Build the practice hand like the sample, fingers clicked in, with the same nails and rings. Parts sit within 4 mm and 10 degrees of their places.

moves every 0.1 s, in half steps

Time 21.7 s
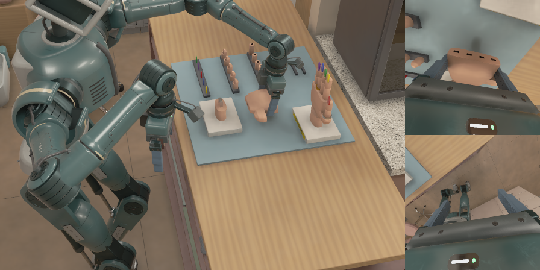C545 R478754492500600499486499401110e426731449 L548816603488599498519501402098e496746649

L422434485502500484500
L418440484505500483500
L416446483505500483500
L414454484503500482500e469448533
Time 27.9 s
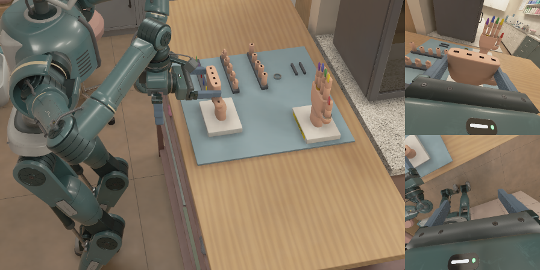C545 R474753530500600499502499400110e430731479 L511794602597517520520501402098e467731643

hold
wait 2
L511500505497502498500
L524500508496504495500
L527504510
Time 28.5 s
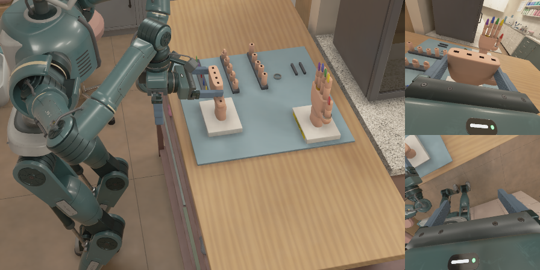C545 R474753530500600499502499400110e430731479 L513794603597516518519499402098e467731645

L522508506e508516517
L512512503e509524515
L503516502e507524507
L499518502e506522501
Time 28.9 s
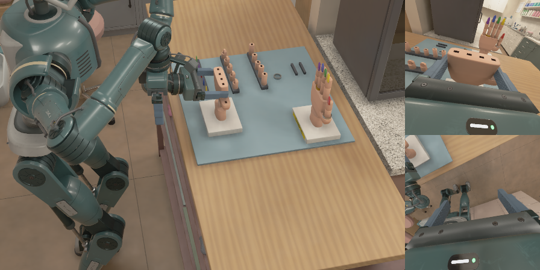C545 R474753530500600499502499400110e430731479 L516797604597515518518499402098e469736647

L500520500
L500524500
L502528501e506530501
L502522501e507534507
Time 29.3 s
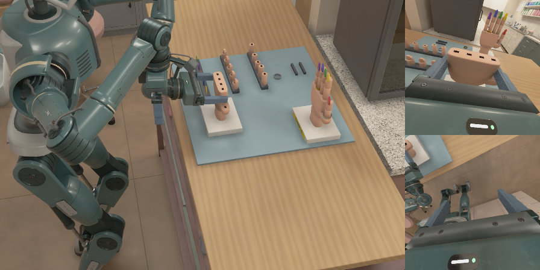C545 R474754530500600499502499400110e430731479 L516802604597516518518499402098e470741647

L501514503e506528506
L502508501
hold
hold
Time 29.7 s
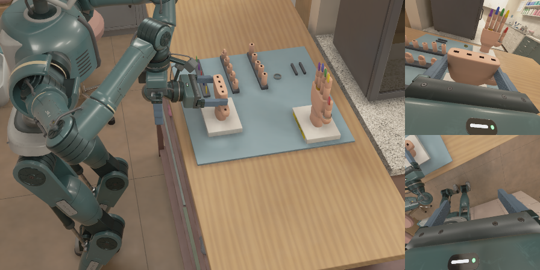C545 R474753530500600499502499400110e430731479 L516803604597516518518499402098e471744648

hold
L502502501500500500512
hold
hold
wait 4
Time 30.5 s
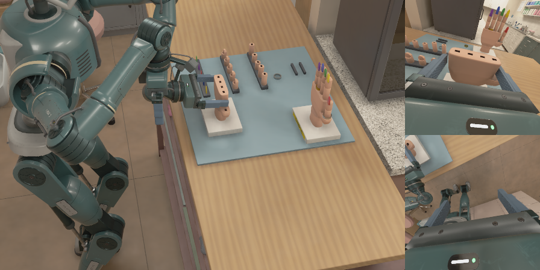C545 R474753530500600499502499400110e430731479 L516804604597516518519499402110e471744648

L498500499
L497500498
L492496497
L477488495
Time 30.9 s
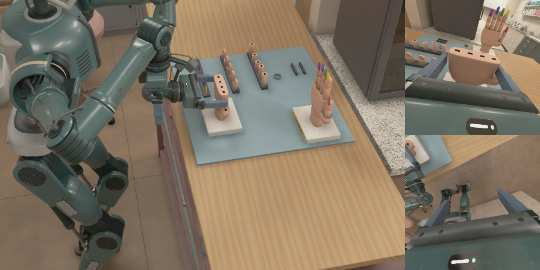C545 R474753530500600499502499400110e430731479 L516803604597516518518499402110e471744648

L459476491502502501500
L449464495505508508500
L451452503510514514500e490440524
L475446522513520520460
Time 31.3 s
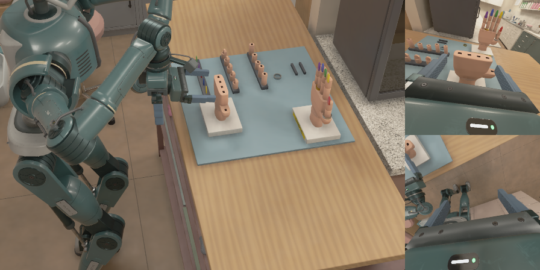C545 R474754530500600499502499400110e430731479 L506796603597520513513503401110e470737651

L507446546518526525460
L536452564521530531460
L554466573525536536460e441422645
L564480575527540540460e434450645
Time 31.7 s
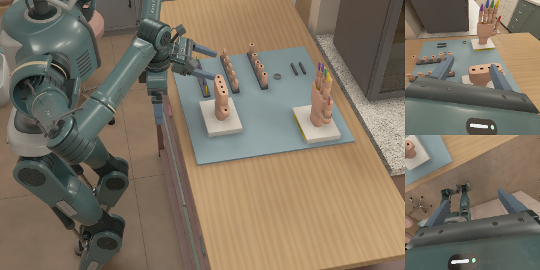C545 R474753530500600499502499400110e430731479 L511787616591541497488519403077e461719677

L568492577530542542460e436476623
L561502568527540540464e447480578
L550508552521534531500e465474530
L542510542518530528500
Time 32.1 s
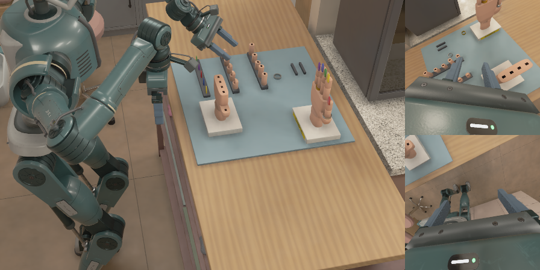C545 R474753530500600499502499400110e430731479 L524786630573566484455529415041e450713695

L542514542518528525500
L542520542516526524500e510518506
L538530542518524525500e523554524
L536536544519526526500e531574526
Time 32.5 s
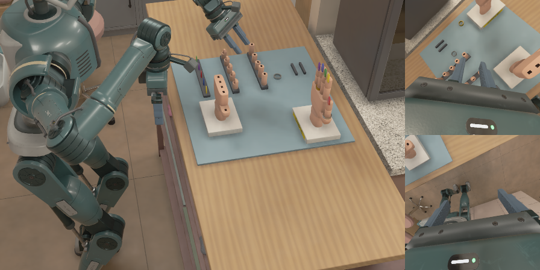C545 R474753530500600499502499400110e430731479 L533790639556580481436528429032e452717696

L537556546521528527500e540588515
L538578549523530531500e548590490
L526584537521528527500e545574473
L515574521515522521500e532554471
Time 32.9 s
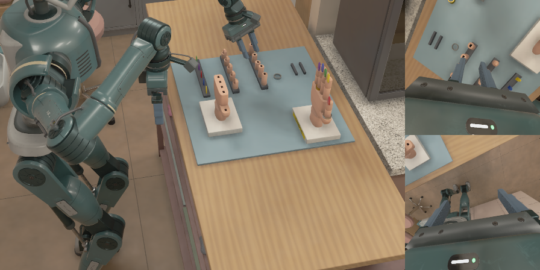C545 R474753530500600499502499400110e430731479 L541805648534593485417522449032e461735695

L507548511509514512500e518530478
L503526507504506505500e509516489
L502510504
hold
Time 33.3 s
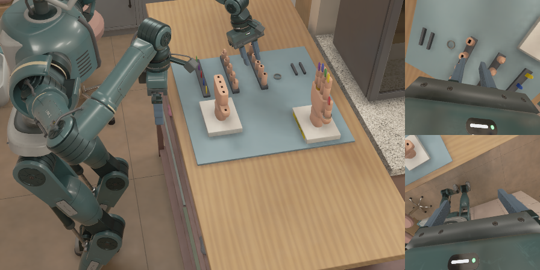C545 R474754530500600499502499400110e430731479 L542812650527595487413519455032e464739692

hold
hold
L498500503
L493500512 B502499497
L486500522502498501500 B504497493
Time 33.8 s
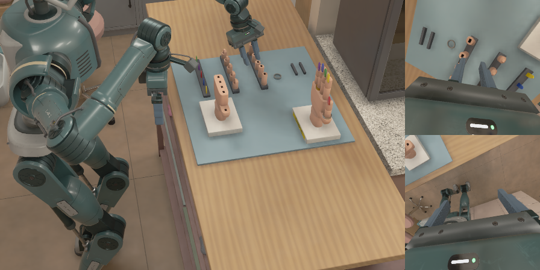C545 R474753529500600499502499400110e430731479 L542812650528595487413519455032e464739693

L483500532502496501500 B505496489
L476500539500494500500 B507494486
L470498550500492500500 B509493483
L466500554500492500500e467482545 B510493481
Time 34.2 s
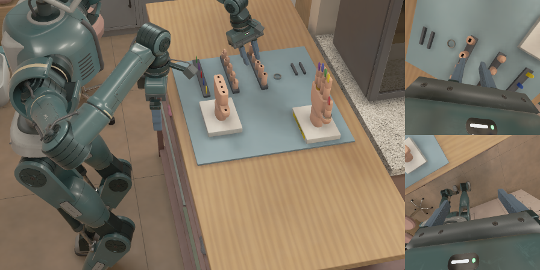C545 R474753524500600499498499400110e428731475 L542812650528595487413519455032e466738695

L465500558500492500500e464484548 B510492480
L461500563500492500500 B510492479
L461500563500492500500 B511492478
L463500560500492500500 B511492479
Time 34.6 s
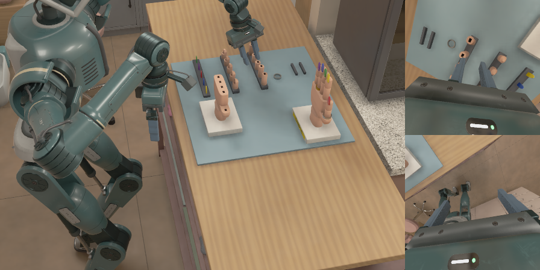C545 R473753515500600499492499400110e424731469 L542812650528595487413520455032e468735698

L467500555502492501500 B510492480
L470500550502492501500 B508493482
L472500544500494500500e472496529 B507494485
L478500536499496502500 B506496489
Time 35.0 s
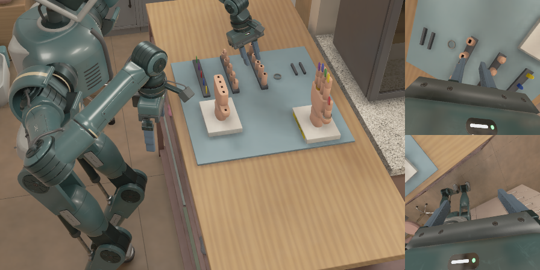C545 R472753507500600499486499401110e421731464 L542812650528595487413520455032e470735700

L486500524 B505497492
L493502512500498500500 B502498495
L498500506
hold
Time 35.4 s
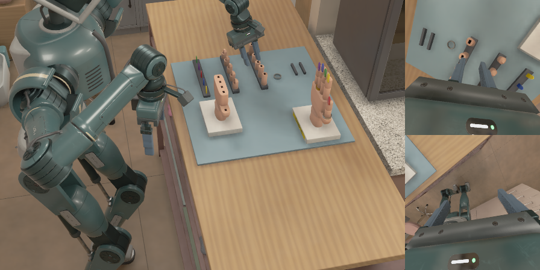C545 R472753504500600499485499401110e420731462 L542812650528595487413519455032e470735700

hold
hold
hold
hold
hold
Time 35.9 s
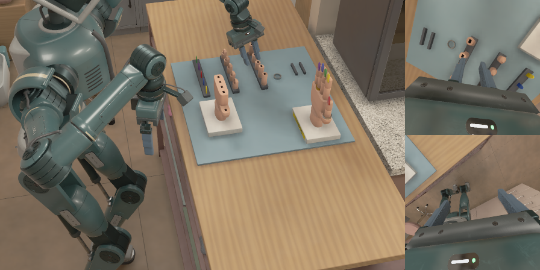C545 R472753505500600499485499401110e420731462 L542812650528595487413519455032e470735700

hold
L502502505501502503500
L507506514503506508500e508514497
L514512531512518518500e520526488
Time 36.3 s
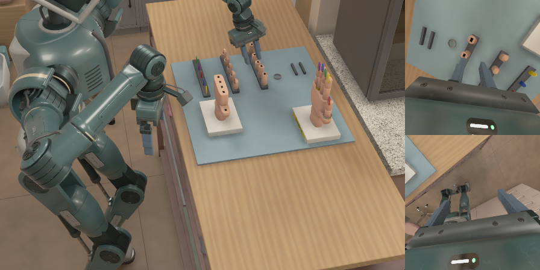C545 R472753504500600499485499401110e420731462 L543813652523597488410517459032e471736700

L518516546519528529500e537534472
L521510551518528531500
L519504544515524527500
L511514526510516517500
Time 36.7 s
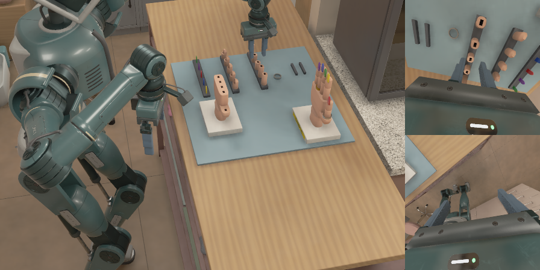C545 R472753505500600499485499401110e420731462 L548814662502600498402501478032e479742692

L503528510506508507500
L500530504
L501520503500500500500
L501510498
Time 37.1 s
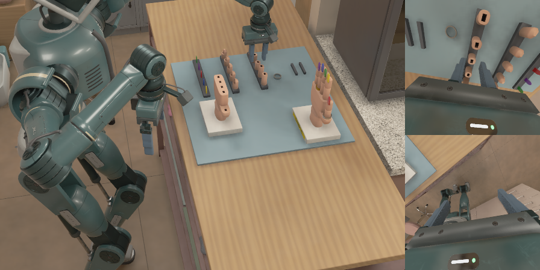C545 R472753505500600499485499401110e420731462 L548820663500600500402500480032e481745690

hold
hold
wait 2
L500504500
L500512500
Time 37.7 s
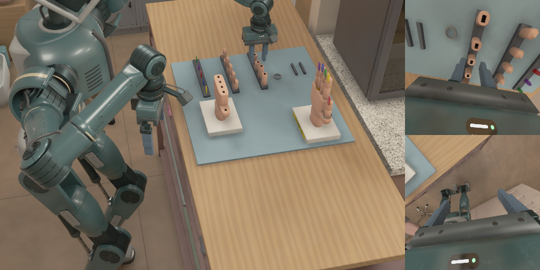C545 R472753504500600499485499401110e420731462 L548820662500600500402500480032e481745690

L502526501501500498500
L504536501
L502530501
L500518500
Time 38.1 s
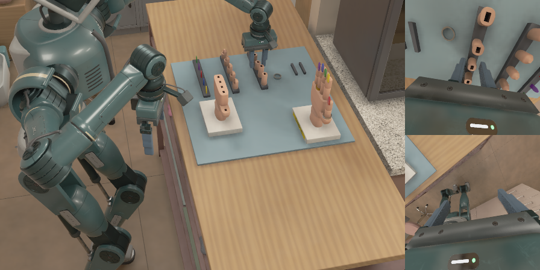C545 R472753505500600499485499401110e420731462 L548827663500600500402500480032e482748689

hold
hold
L502500501500500500468
hold
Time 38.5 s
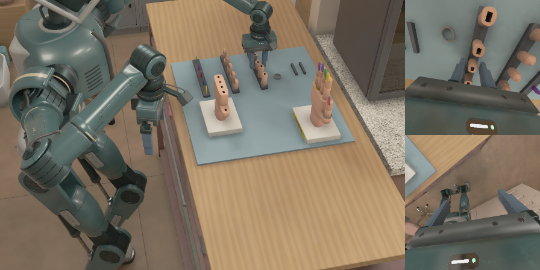C545 R472753505500600499485499401110e420731462 L548827663501600500402501480032e482748689

hold
hold
hold
hold
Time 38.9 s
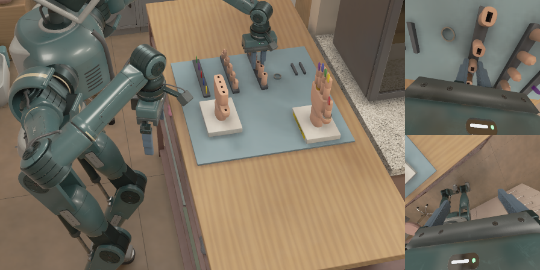C545 R472753505500600499485499401110e420731462 L548827663501600500402501480019e482748689

hold
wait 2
L500494500
L498486499
L499466497e495478502
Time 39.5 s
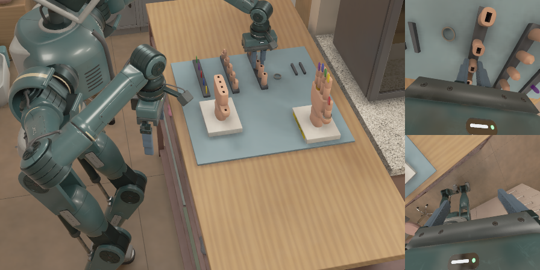C545 R472753505500600499485499401110e420731462 L548826663501600500402501480018e482748689

L497446492e492468503
L489430472e493464502
L482424454e492460499
L476424435e495458491
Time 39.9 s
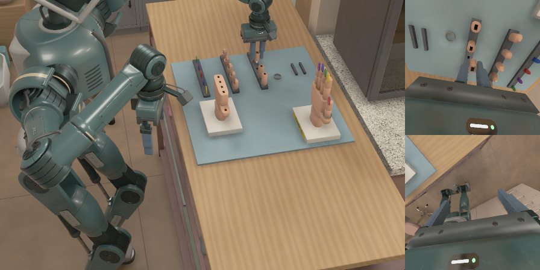C545 R472753505500600499485499401110e420731462 L546812657501600500402501480018e480740690

L473428423e500460483
L470434413e502462477
L467442410e504466474
L463448408e508470469
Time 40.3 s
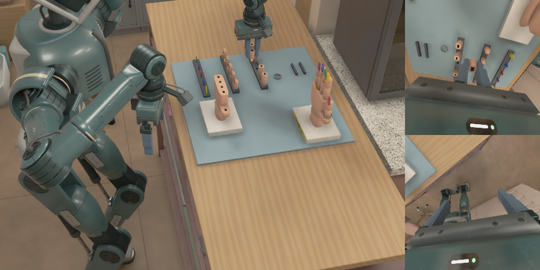C545 R472753505500600499485499401110e420731462 L539798640501600501402501480018e480732685

L464454406e508468462
L463460404e511470455
L464462400e511472451
L462468399e513476445
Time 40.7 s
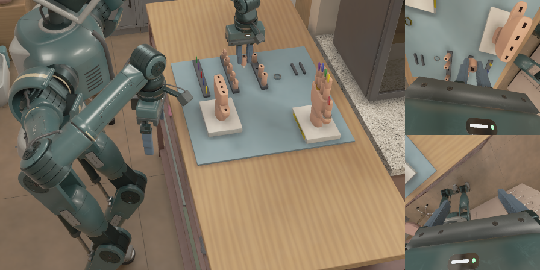C545 R472753505500600499485499401110e420731462 L531789619501600501402501480018e483725676

L461476397e513478441
L459488396e512484436
L461500398e514490432
L465524409e514502437
